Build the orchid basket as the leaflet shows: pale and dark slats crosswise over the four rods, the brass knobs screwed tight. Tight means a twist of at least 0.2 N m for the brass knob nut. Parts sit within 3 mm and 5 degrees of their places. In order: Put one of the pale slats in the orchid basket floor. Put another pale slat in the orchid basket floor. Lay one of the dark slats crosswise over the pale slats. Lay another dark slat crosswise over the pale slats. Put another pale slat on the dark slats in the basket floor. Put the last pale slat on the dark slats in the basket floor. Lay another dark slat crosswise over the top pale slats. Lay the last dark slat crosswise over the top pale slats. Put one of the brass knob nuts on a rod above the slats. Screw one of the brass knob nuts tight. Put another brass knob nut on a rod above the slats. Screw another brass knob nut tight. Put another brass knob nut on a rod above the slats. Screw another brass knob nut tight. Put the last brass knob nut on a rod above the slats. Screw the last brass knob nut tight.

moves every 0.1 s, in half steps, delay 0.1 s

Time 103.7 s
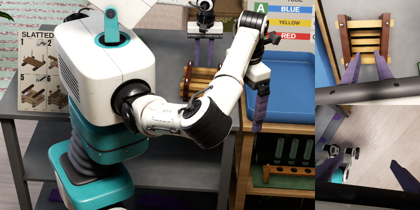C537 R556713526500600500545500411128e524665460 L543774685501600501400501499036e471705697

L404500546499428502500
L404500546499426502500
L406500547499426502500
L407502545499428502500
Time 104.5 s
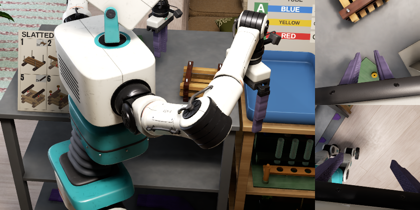C537 R556712526500600500545500411128e524665460 L502774705500600500455500411036e429705704

L404500546499428502500
L408502543499428502500
L420520539499428502500
L435540532500432500500
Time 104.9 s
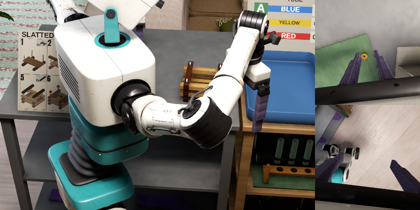C537 R556712526500600500545500411128e524665460 L482774715501600500508500400036e410705699

L463554519500440500500
L489558507500452500500
L500546500499470502500
L501530498499486502500
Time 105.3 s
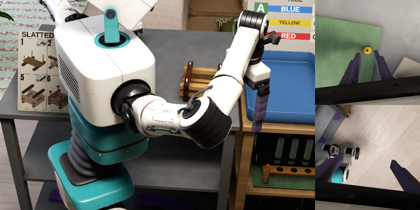C537 R556712526500600500545500411128e524665460 L475786718500600500548500412036e404705696

L500512500
L500504500
hold
L500500500
L500502500
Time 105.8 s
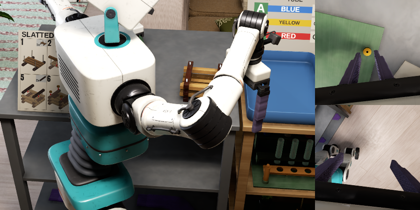C537 R556712526500600500545500411128e524665460 L475789718500600500551500414036e405705697

L500510500
L500520500
L500532500
L502538501
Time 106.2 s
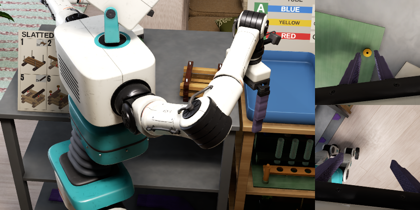C537 R556712526500600500545500411128e524665460 L475792718500600500551500414036e406705697

L500530500
L500518500503500499500
L500508500
hold
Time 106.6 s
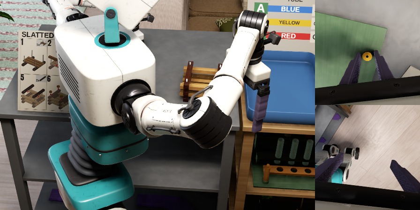C537 R556712526500600500545500411128e524665460 L475797718500600500551500414036e407706698

hold
L500500500500500500464
hold
hold
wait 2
